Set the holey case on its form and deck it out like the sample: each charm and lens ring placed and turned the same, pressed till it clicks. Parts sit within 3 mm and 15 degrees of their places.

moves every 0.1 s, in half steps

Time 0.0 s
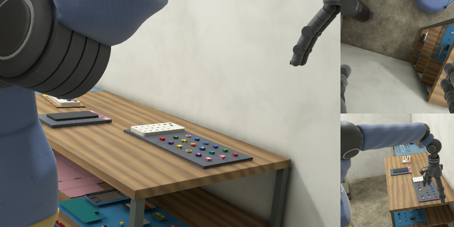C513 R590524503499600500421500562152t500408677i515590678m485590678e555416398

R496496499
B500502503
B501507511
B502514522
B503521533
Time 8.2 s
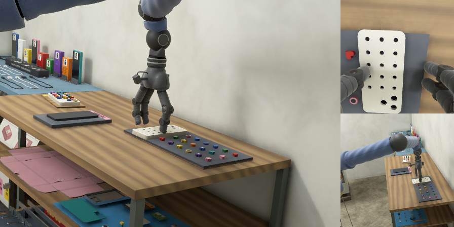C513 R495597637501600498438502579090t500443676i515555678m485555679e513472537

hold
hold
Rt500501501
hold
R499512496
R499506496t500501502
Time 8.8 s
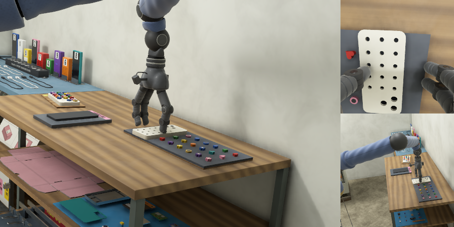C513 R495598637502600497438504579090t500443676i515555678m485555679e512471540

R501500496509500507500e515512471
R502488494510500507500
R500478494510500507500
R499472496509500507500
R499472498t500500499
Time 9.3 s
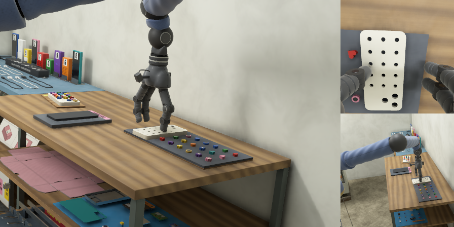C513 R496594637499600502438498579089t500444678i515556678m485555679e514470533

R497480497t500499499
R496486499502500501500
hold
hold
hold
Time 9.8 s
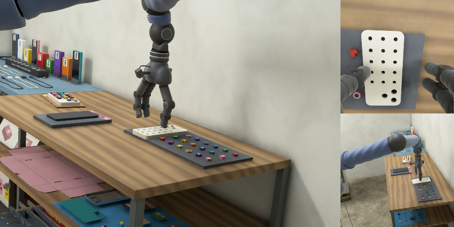C513 R496592637498600503438496579090t500443677i515556678m485555679e514469531

hold
R500498492
R501500482498498499500
R504506470496498499500
R506512464497498497500
R507520469497498497500
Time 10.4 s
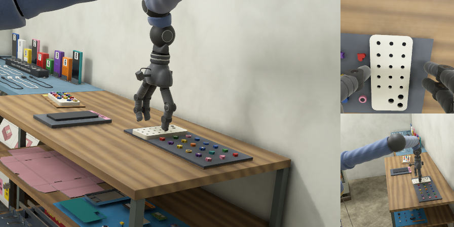C513 R497593633499600501438498578090t500443677i515556678m485555679e514469529

R504522478
R501522490
R499516496
R499510498
R499510498t500501500
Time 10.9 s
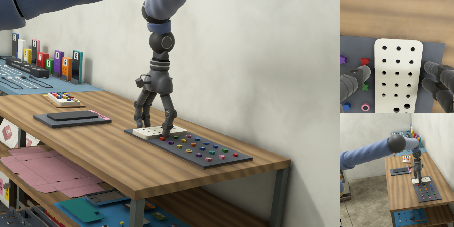C513 R497598629500600500437500578090t500443676i515556678m485555679e515470529

R499510498
hold
hold
hold
Rt500501501
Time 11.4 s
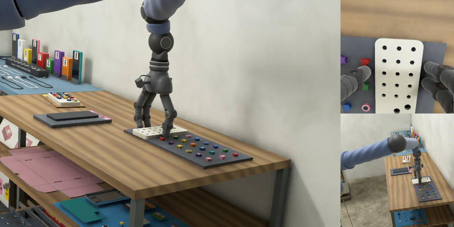C513 R498598629501600498437502578090t500443676i515556678m485555679e515471531

R497508497t500506501i500496500m500496500
R497514497
R496516499t500506500i500496499m500496499
Ri500495499m500496499
Ri500495500m500495500
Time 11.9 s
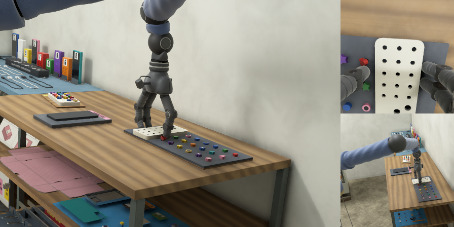C513 R498599629502600497436503577087t500441676i515551678m485551678e514471532

R494512498t500501501i500495499m500495499
Ri500493492m500493492
hold
Rt500502500i500499501m500499501
Rt500507500i500500506m500500506
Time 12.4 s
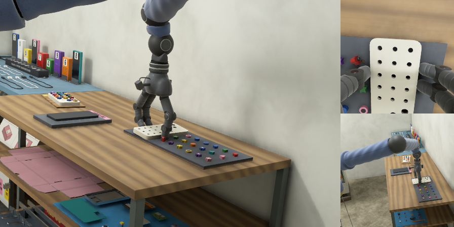C513 R497600630501600499437501577077t500444676i515544672m485544672e515472530

Rt500510500i500498505m500497505
R499504498i500495501
Rm500495500
Rt500508500i500494499m500494499
hold
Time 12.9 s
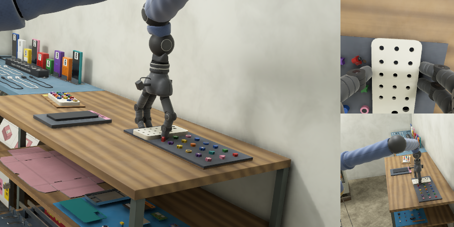C513 R498600629500600500437500578076t500447676i515545676m485546677e515472530

hold
hold
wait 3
R497498497
R496488499
R491468502
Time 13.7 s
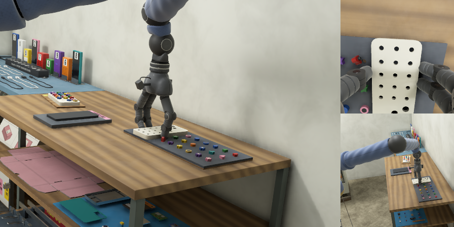C513 R497599629500600500437500578076t500447677i515545676m485545676e515471530

R480450503
R458446509e490482512
R432454518e488490528
R412470525e487500546
R398482529e482498557
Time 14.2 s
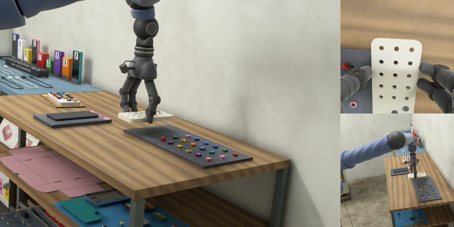C513 R482589634500600500437500578076t500447677i515545676m485545676e512467534

R396488531
R394494530
R394494530499502502500
R394496530
R393494532
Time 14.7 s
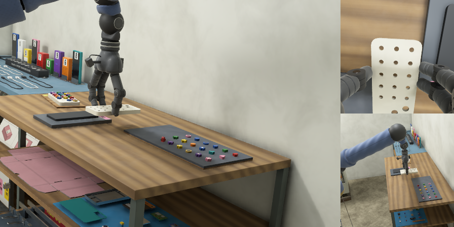C513 R455588643500600499438501578076t500447677i515545676m485545676e503460552

R393494532
R394496530
R394498530
R402504528
R416510524
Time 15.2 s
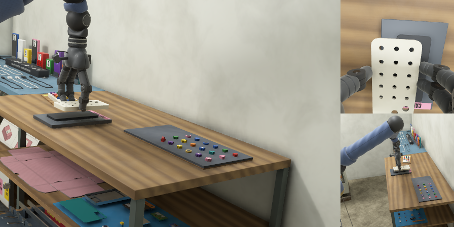C513 R429589652500600499438501578076t500447677i515545676m485545676e487452572

R437516517
R459520513
R479520507
R492518500
R497512497
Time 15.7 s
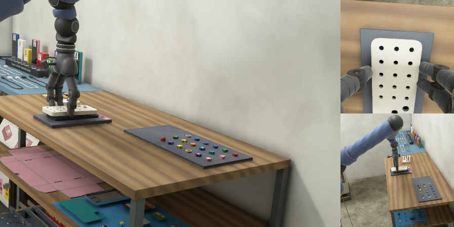C513 R421595654500600499438500578076t500447677i515545676m485545676e481452580

R498508499
hold
hold
hold
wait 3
R499498496
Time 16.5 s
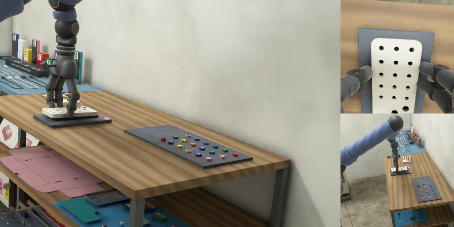C513 R421596655499600500438500578076t500447677i515545676m485545676e481453581

hold
hold
hold
R502494501
R504494501
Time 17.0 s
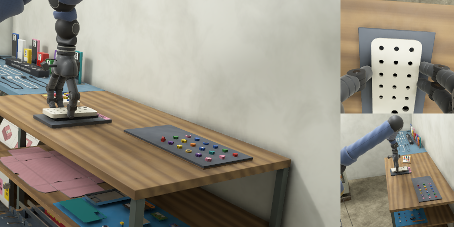C513 R422596655499600500438500578076t500447677i515545676m485545676e481453580

R508496502501502498500
R508498502
R505496504501500496500
R504496501
R500502500
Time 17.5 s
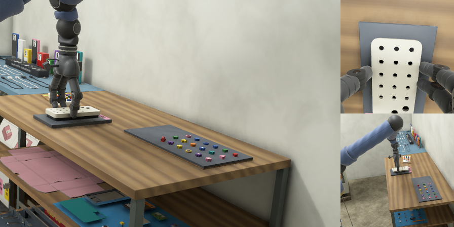C513 R424596656501600500438501579076t500447677i515545676m485545676e480453581

R499506498
R499508498
R499508498
R499506498
R499502498
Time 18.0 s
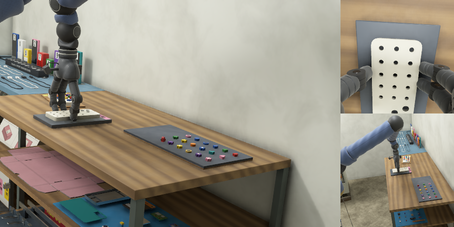C513 R424599656501600500438501579076t500447677i515545676m485545676e480454582

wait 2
Rt500506500i500497500m500496500
R499498498t500502500i500499500m500499500
Rt500499500i500501501m500501501
Rt500498500i500502502m500502502
Rt500497500i500504502m500503502
Rt500496500i500504501m500504501
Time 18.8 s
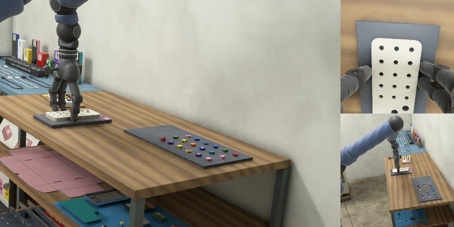C513 R424599656501600500438500579080t500444677i515546678m485547678e480454582

Rt500497500i500504501m500504500
Rt500501500i500504500m500504500
Ri500505501m500504500
hold
R499498498i500505501
R499494498t500501500m500499500
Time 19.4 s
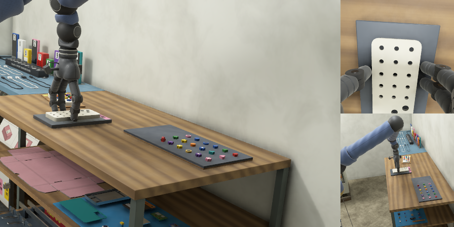C513 R424598656501600500438500579084t500444677i515550678m485552678e481454582

R499486498i500505500
R497470497m500501500
R497456495m500502500
R499452498
R499458498m500502500
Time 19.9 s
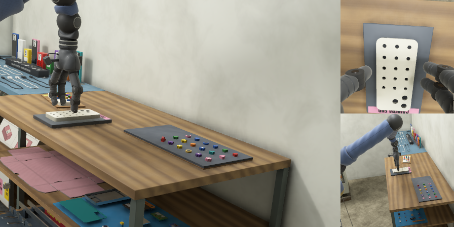C513 R424590656501600500438501579086t500444677i515554678m485553678e481451579

R499474498
hold
hold
hold
hold
R504494493t500508499i500492499m500492498
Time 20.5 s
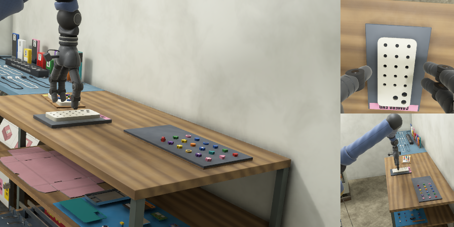C513 R424589656501600500438501579087t500444677i515554678m485554678e480449578

R513492489t500512493i500488493m500488492
R531490480500498500500t500512491i500488491m500488490
R546492470t500511487i500487484m500486485
R566494457500496500500t500512488i500488488m500488489
R581496448500496500500i500489492m500489493
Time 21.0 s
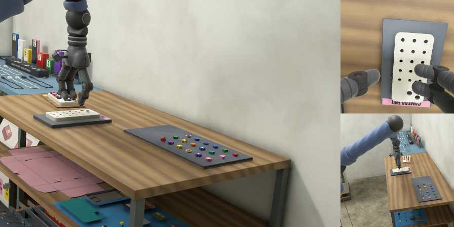C513 R434587649501600500437501577048t500463663i515534663m485533662e489451568

R589496444500494500500t500505496i500490498m500491498
R589498442t500503498i500488499m500488499
R579498448499494498500t500503500i500495500m500495500
R574498452499494498500t500506500i500495500m500495500
R568498457499496498500i500497500m500497500
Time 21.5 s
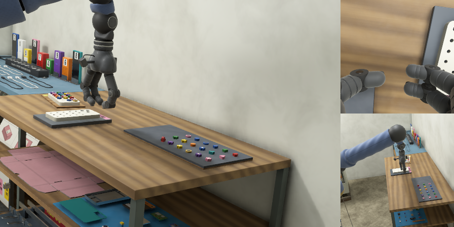C513 R455588636500600501433500574028t500471659i515522660m485521660e506462547

R564498458499496498500t500504500e527508441
R564498458499494498500t500504500i500498500e505468447
R566496457t500505500e484434454
R578496452501496498500t500501500e482430445
R588494446500494500500t500501499i500498499m500498499e494454434
